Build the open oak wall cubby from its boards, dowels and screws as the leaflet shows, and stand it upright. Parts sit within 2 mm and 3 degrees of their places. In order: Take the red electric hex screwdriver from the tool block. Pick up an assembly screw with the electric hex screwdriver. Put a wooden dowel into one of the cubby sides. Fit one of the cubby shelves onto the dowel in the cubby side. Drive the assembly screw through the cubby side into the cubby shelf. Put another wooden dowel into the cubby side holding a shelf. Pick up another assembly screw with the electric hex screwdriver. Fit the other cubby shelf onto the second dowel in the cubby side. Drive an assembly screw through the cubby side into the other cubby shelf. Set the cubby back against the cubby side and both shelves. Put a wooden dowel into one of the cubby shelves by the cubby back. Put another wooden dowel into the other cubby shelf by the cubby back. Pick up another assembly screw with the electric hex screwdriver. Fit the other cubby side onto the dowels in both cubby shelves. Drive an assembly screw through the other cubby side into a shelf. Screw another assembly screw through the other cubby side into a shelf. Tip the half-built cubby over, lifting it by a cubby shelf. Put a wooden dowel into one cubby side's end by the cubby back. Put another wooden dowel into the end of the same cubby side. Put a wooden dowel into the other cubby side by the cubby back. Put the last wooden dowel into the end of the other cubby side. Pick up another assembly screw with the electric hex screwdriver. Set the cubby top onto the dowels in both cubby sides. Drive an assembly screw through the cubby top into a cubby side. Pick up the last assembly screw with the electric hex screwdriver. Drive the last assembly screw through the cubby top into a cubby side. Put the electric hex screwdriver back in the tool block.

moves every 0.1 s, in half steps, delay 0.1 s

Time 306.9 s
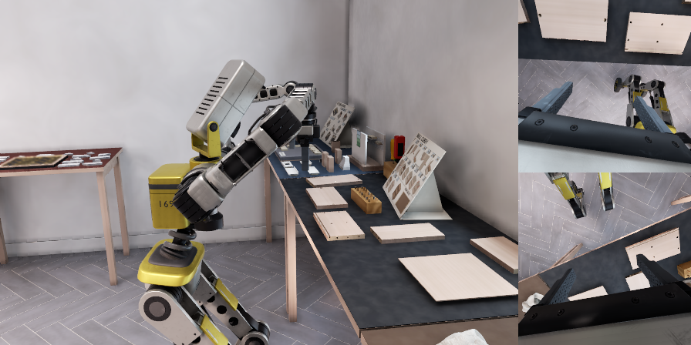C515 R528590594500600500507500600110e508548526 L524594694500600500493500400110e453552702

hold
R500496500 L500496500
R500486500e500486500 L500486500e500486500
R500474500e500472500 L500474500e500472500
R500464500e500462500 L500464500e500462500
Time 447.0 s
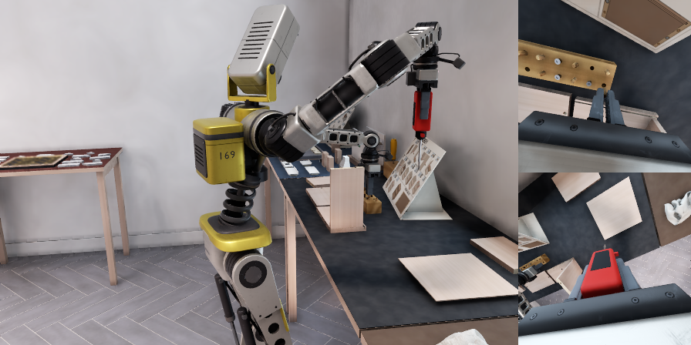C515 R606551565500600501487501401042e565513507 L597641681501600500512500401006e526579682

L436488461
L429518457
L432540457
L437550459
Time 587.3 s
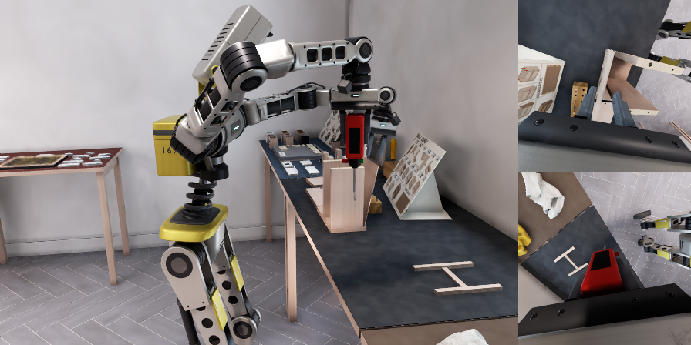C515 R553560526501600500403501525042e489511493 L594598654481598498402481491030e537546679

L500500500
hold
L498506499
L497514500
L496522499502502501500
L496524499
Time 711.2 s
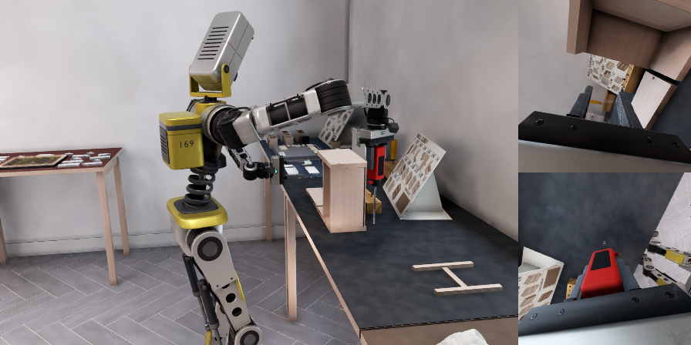C515 R587598612500600501418500443042e543535554 L537620701600501509499600498044e447583750

L510462408
L509462407501498498500
L509464407e574536450
L510464406e576530442
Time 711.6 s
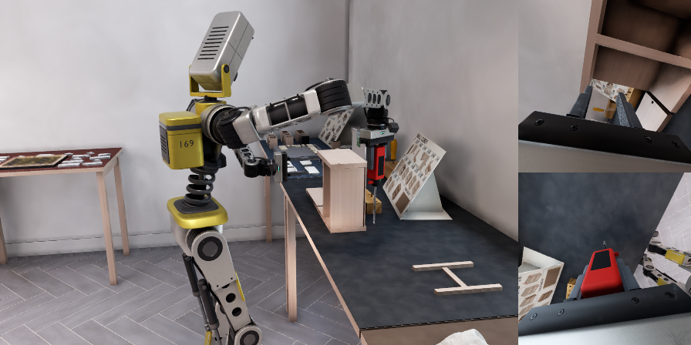C515 R587598612500600501418500443042e543535554 L539611681599501510500600499044e461591743

L514466407e573530434
L519470408e568530427
L525474413501500498500e562524424
L530480423e554516428
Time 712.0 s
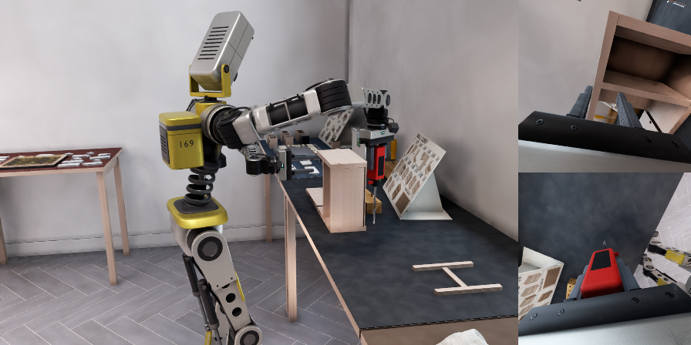C515 R587598612500600501418500443042e543535554 L542604660599500510500600499044e477598728

L527486441
L521490463
L510496482
hold
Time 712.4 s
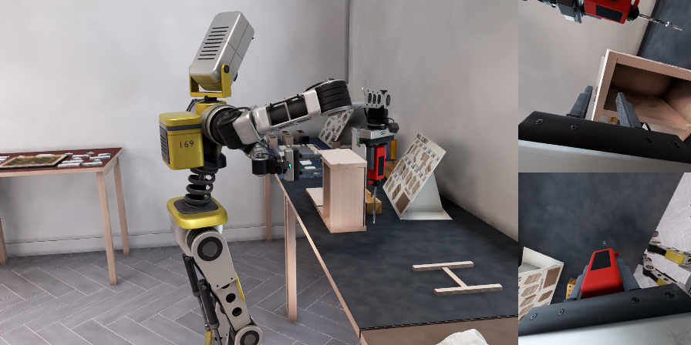C515 R587598612500600501418500443042e543535554 L548602649599500511500600500044e486600715

L500500500
hold
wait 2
L511500502
L526500504502502501500
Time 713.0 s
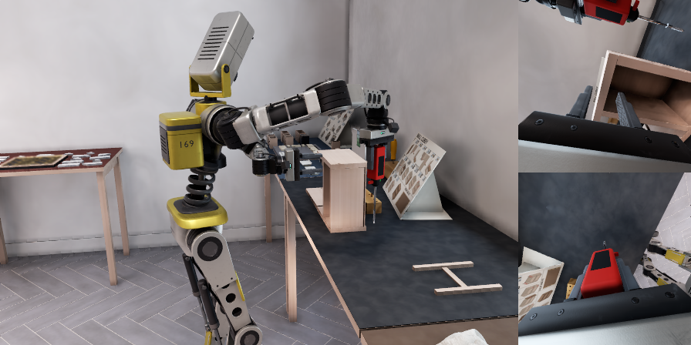C515 R587598612500600501418500443042e543535554 L548602649599500510500600500044e486600715

L537500506
L542500507500502500500
L541498504e510484501
L537500503e513484498
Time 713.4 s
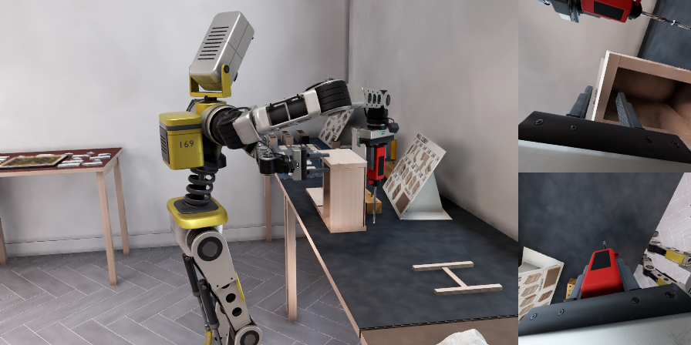C515 R587598612500600501418500443042e543535554 L555602650600500509500600500044e487598716

L533500502
L526500504
L514498502
hold
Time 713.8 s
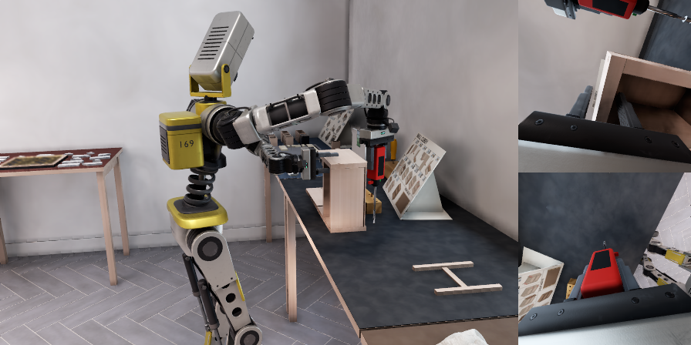C515 R587598612500600501418500443042e543535554 L563602650600500509500600500044e490596715

hold
L499500502500500500460
L499500502500500500460
L500500500500500500465
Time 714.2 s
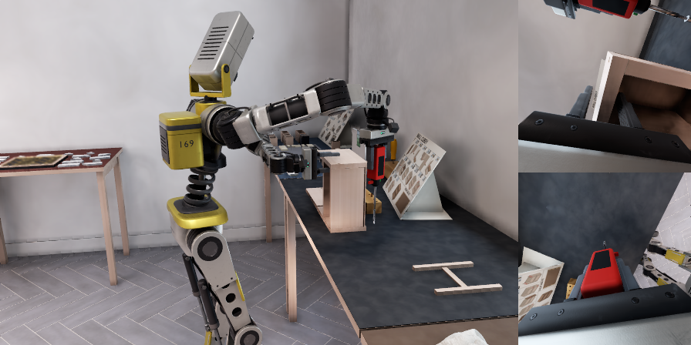C515 R587598612500600501418500443042e543535554 L563601650600500509500600500035e490596715

hold
L500500500
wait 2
R496482502500504500500
R490464505500508500500
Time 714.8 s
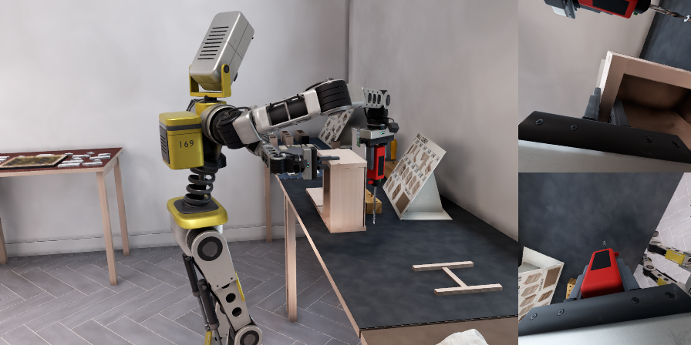C515 R587598612500600501418500443042e543535554 L563601651600500509500600500016e490596715

R484442510500510500500
R480428511500514500500
R476414516500516500500
R473410519499518502500
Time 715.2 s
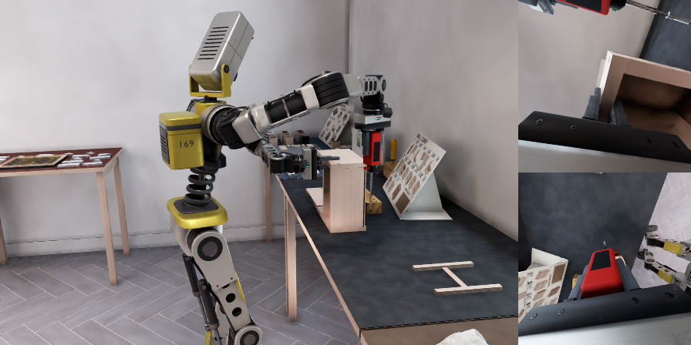C515 R583585614500600501413501451042e542530554 L563601651600500509500600500016e490596715

R470410522499518502500
R466410524500516500500
R464412527500516500500e479454521
R461414530500516500500
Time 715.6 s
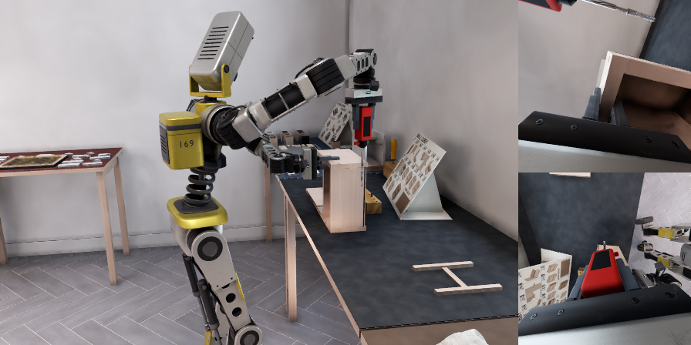C515 R576565619500600500407500463042e539522558 L563601651600500509500600500016e490596715

R459420536500516500500
R455426540500518500500
R454444547500520500500
R455464549500522500500
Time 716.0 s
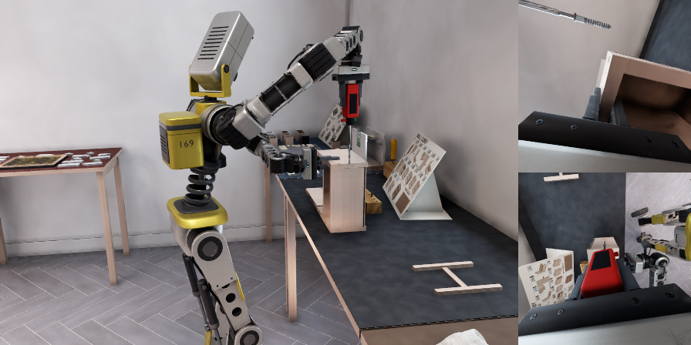C515 R566548627500600500403500476042e534512564 L563601651600500509500600500016e490596715

R469486536500520500500
R483500523500514500500
R494504510
R499500504502502501500
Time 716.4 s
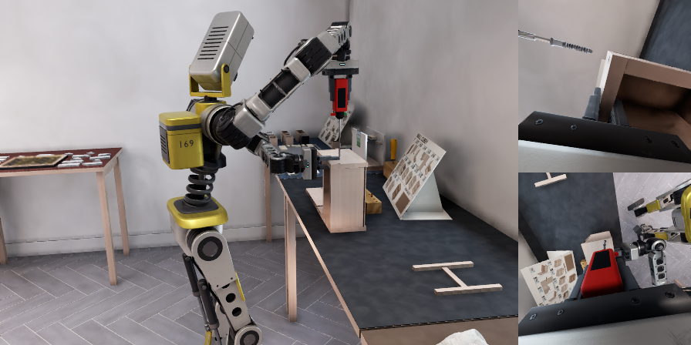C515 R560546634500600500401500488042e532508570 L563601651600500509500600500016e490596715

hold
R501498498500500500500
hold
R500498500
